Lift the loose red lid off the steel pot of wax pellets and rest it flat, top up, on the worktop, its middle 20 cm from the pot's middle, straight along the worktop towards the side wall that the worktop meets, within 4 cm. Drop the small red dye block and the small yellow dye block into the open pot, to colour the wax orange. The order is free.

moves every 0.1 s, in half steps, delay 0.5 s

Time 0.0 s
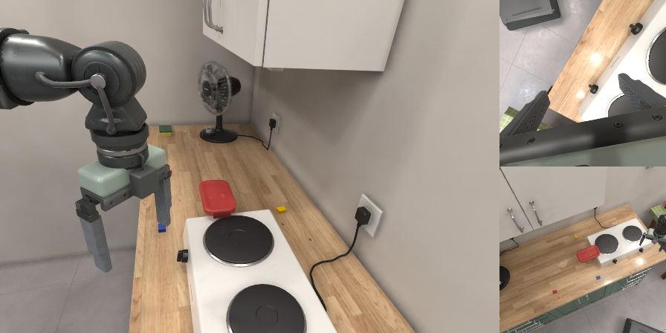C528 R458585338500600500549500587110e434518335

hold
R500504500
R500514500e500514500
R500528500e500530500
R500542500e500540500
R500556500e500546500
R500558500e500546500
R500558500e500546500
R500558500e500546500
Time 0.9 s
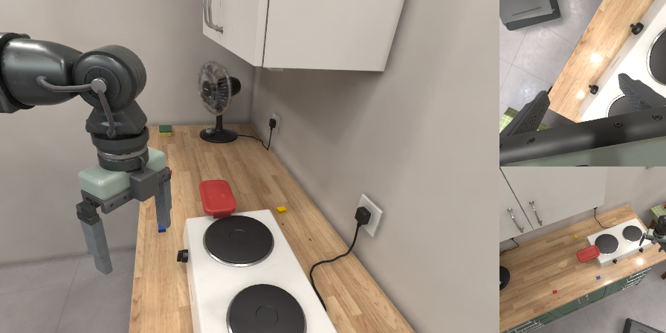C528 R458587338500600500549500587110e434520335

R500558500e500546500
R500560500e500546500
R500558500e500546500
R500558500e500546500
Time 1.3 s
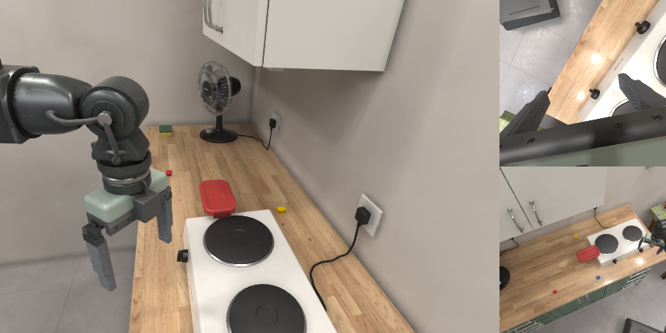C528 R458598338500600500549500587110e434531335

R500558500e500546500
R500552500e500546500
R500540500e500540500
hold
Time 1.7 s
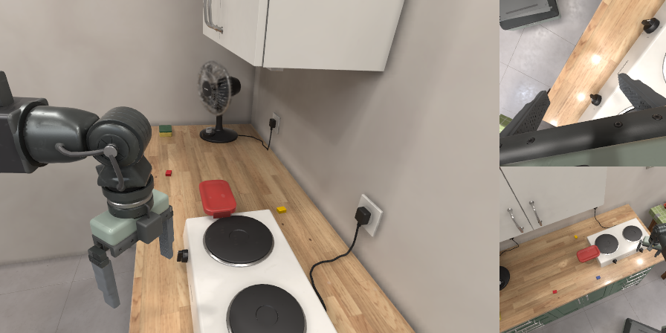C528 R458609338500600500549500587110e434540335

hold
hold
R506498512499488498500
R514500527499476498500
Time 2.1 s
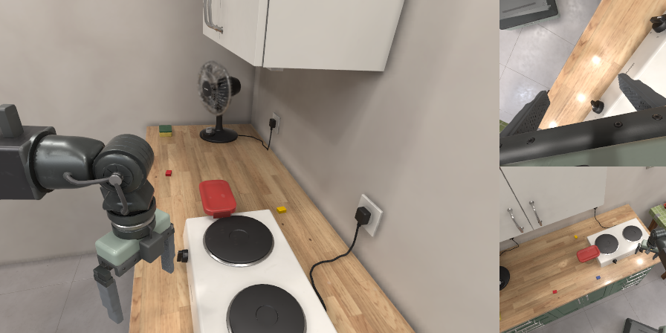C528 R458617338500600500549500587110e434550335

R520500539499468498500
R523500544499464498500
R525500548498460496500
R526500550500460496500
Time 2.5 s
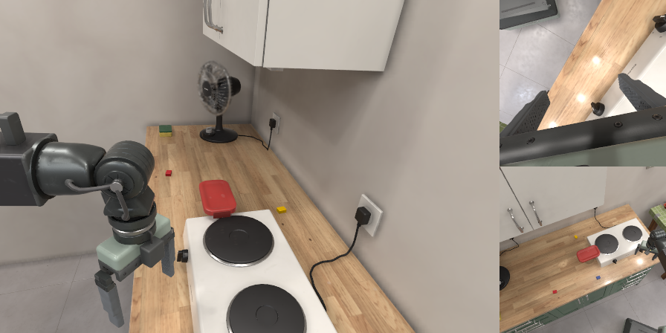C528 R459617339500600500547500588110e434550336

R526500550500460496500
R524500551500460496500
R523500553500460496500
R524500555501460497500
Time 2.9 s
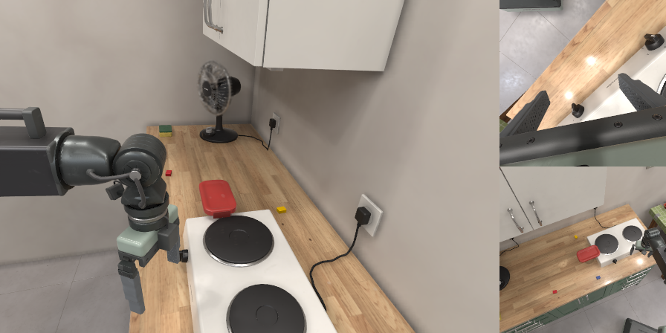C528 R463617348502600499523500597110e438550344

R525500557501460497500
R525500557503460496500
R523500558502460495500
R521498559503460496500
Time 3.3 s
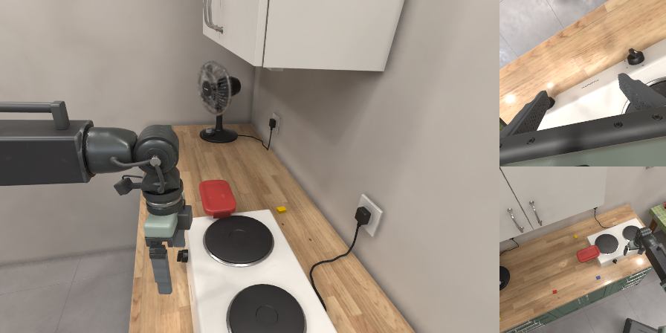C528 R468617358505600500494500600110e441550353

R519498560503460496500
R519498560503460496500
R519500560503460496500
R519500562503462496500
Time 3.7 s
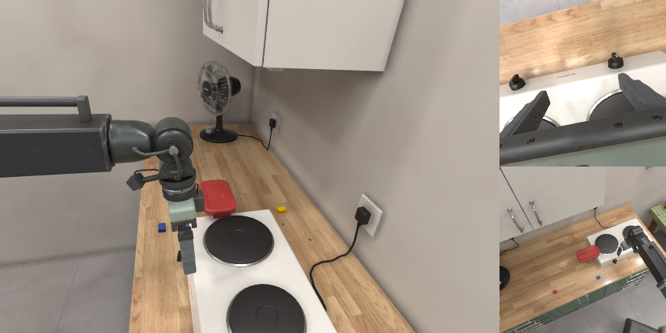C528 R474617370507600502465500594110e445550362

R517500563503460496500
R514498562504460498500
R512498563504460498500
R511498562504460498500
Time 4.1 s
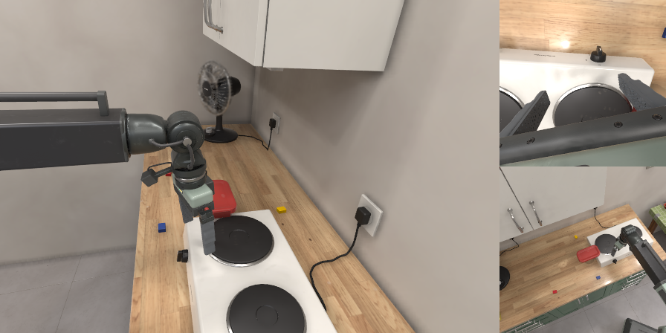C528 R478617383508600506440500580110e449550371

R508498563504460498500
R507498562504462498500
R507498562504460498500
R507498562504460498500
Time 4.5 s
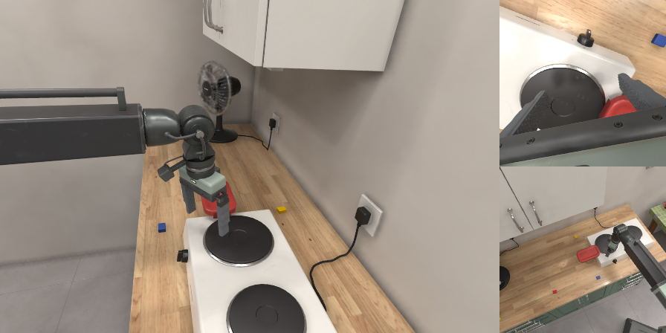C528 R481617396507599510420500559110e453551380

R504498561504460498500
R503498559504460500500
R502498560504460500500
R501498558504462500500
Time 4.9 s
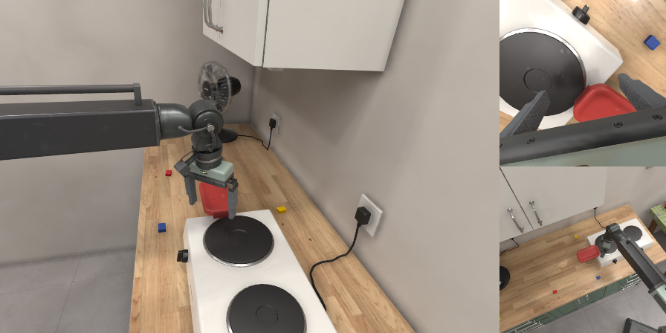C528 R482617409505599514406500534110e456551389

R498498557504460500500
R497496555504462500500
R498498544504468500500
R499498530503478501500
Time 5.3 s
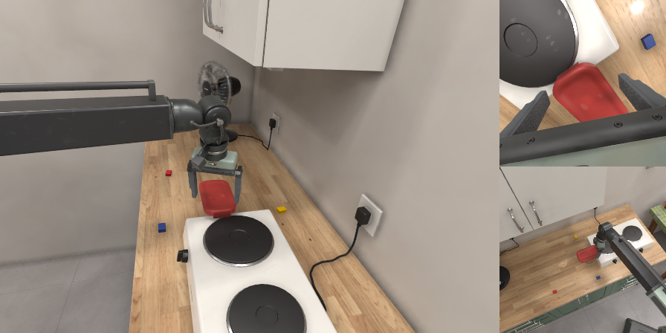C528 R483617421501598517400500505110e460551399

R499500516503488501500
hold
hold
R499498498
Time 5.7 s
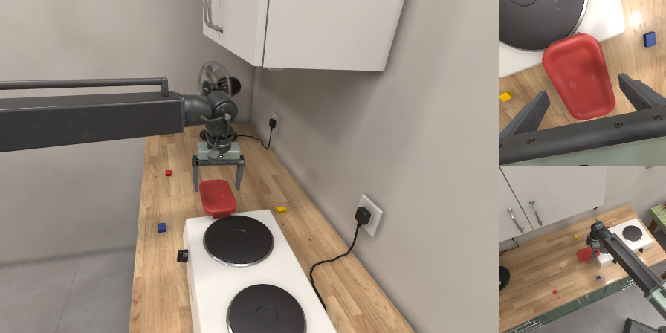C528 R483616432496598520402500479110e464550407

R500500500
R500510500e498508501
R500526500e499526503
R500542500e499540503
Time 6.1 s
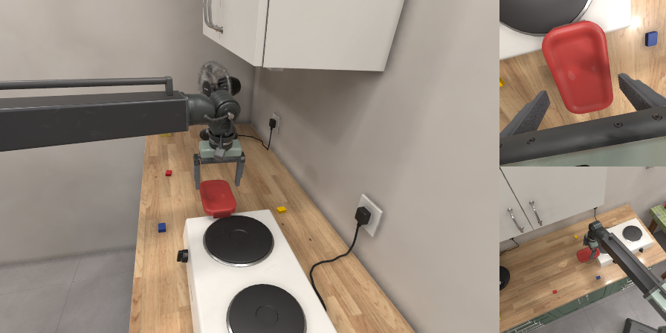C528 R483616434494598520404500474110e465551409

R500550500e499546503
R500546500e500546500
R500534500e500534500
hold
hold
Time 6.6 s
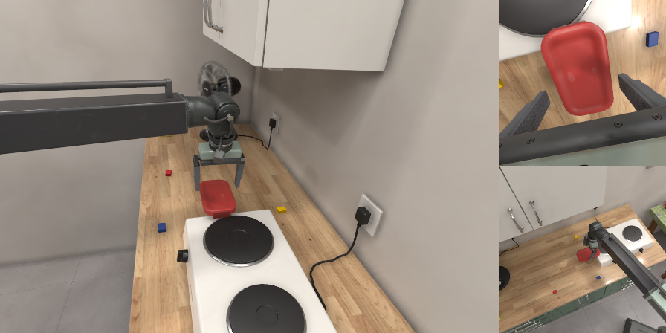C528 R483620434494598520403500474110e465555409

hold
hold
R500500500500500500482
hold
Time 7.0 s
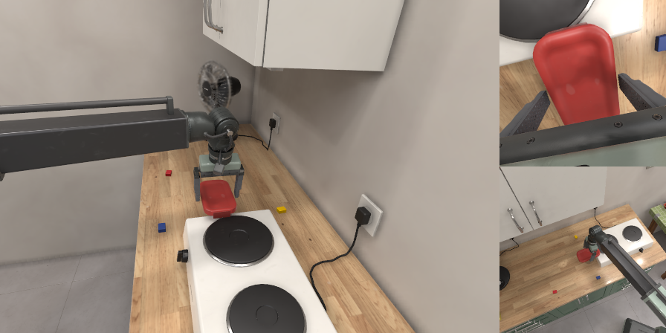C528 R483628434494598520403500474110e465562409

hold
hold
hold
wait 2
R499500498499500498494
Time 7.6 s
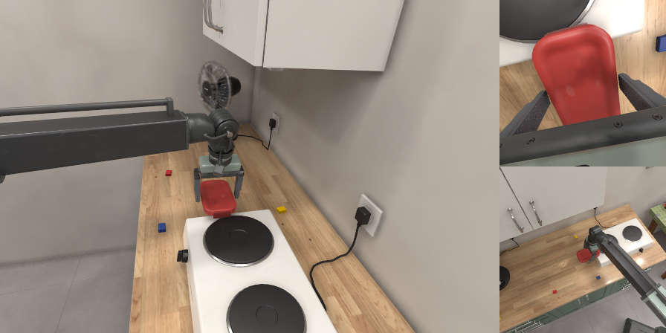C528 R483628434494598520403500474110e465562409

hold
hold
hold
R502498499
R502488499e503488501
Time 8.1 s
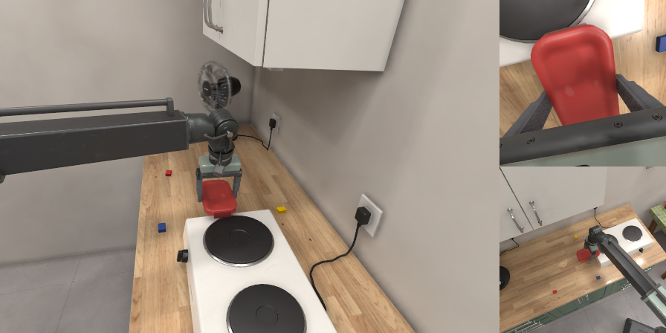C528 R483628434495598520403500474098e464562409

R500472500e503472501
R498458501e503460501
R500456500e503456501
R500466500e503466501
hold
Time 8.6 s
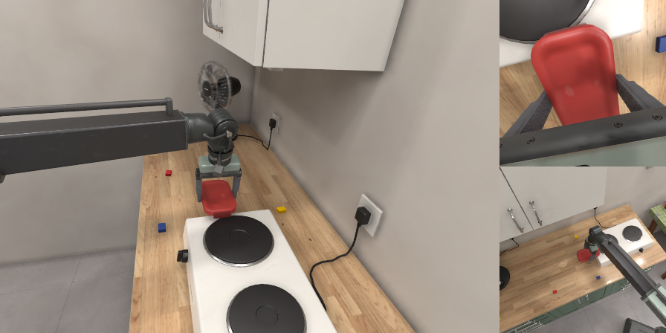C528 R483627434495598520403500474098e464561409

hold
hold
hold
hold
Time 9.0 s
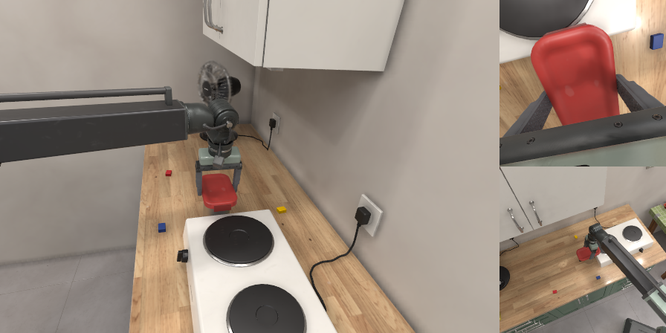C528 R483620434495598520403501474098e464553409

R491498531
R481498564
R472500591
R471500601
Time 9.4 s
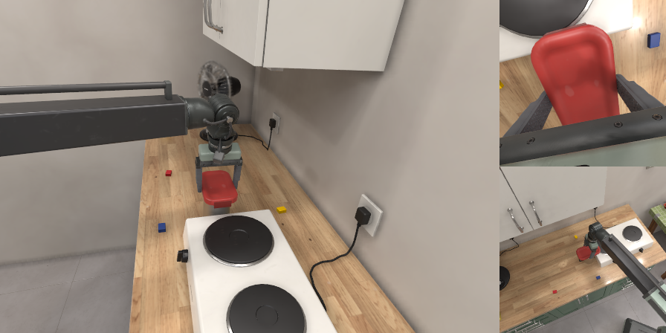C528 R483619434495598520403501474098e464553409

R469500606
R467500607
R466500605
R467500602
R473500584
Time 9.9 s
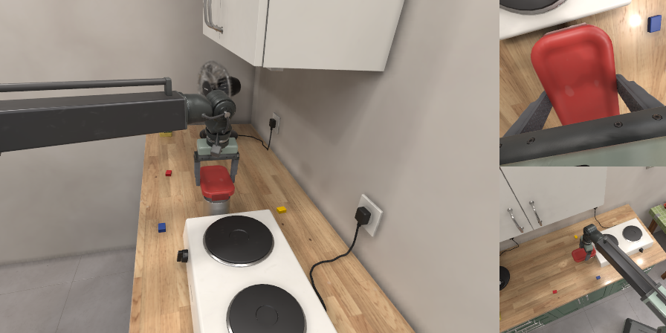C528 R479618448495598519403500474098e460553424

R482498552
R491498522
hold
hold
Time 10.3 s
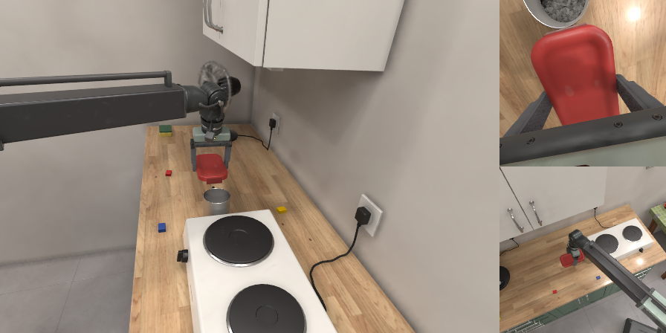C528 R471619472495598519403500474098e455553444

hold
hold
hold
R502506499e502508499
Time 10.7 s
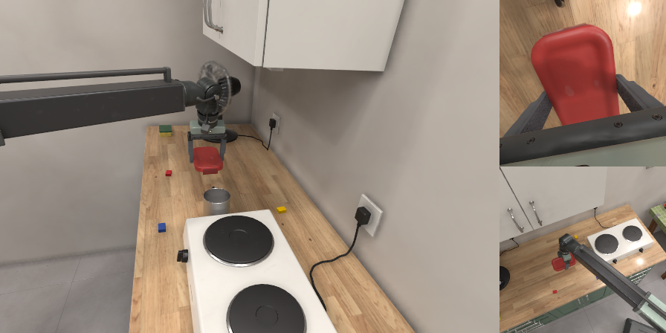C528 R469619480495598520403500474098e453553450

R502520499e502522499
R500536500e502536499
R500550500e499544503
R500560500e498546505
R500558500e500546504
R499558498e501546502
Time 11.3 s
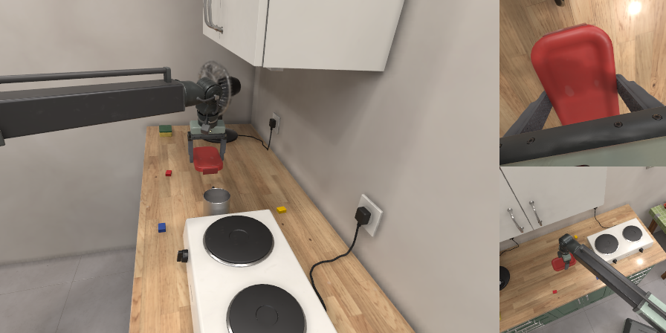C528 R469620479495598520403500474098e453555450

R499558498e500546500
R500556500e500546500
R500556500e500546500
R500558500e500546500
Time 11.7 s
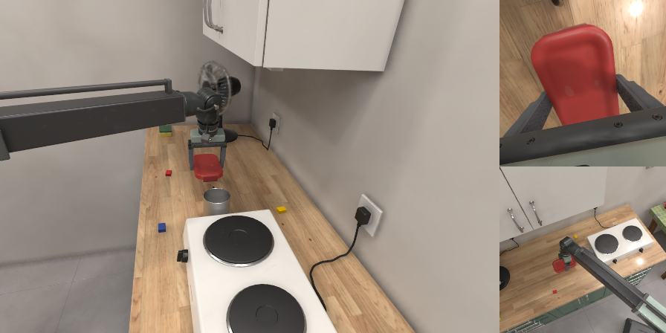C528 R469629479495598519403500474098e453564450

R500554500e502546499
R500542500e502544495
R500526500e502528495
hold
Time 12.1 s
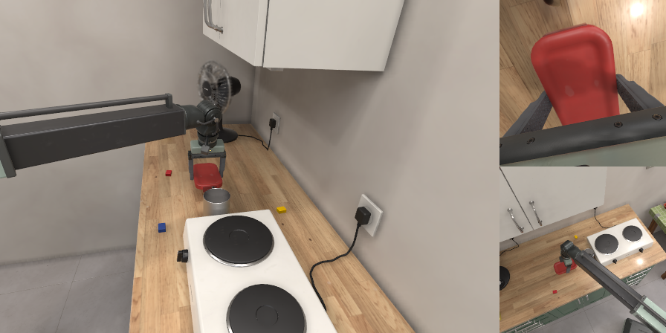C528 R469640479495598519403500474098e453574450

hold
hold
hold
R500500500500500500513
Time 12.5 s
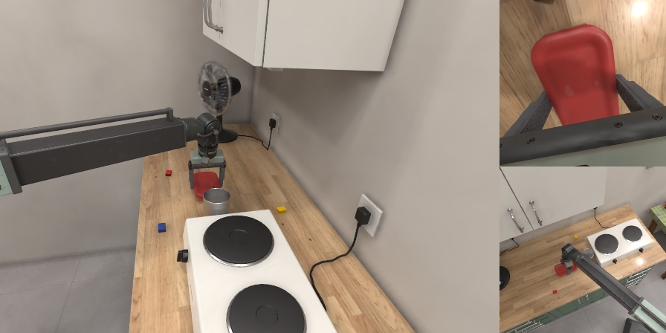C528 R469648479495598520403500474098e453583450

hold
hold
hold
hold
hold
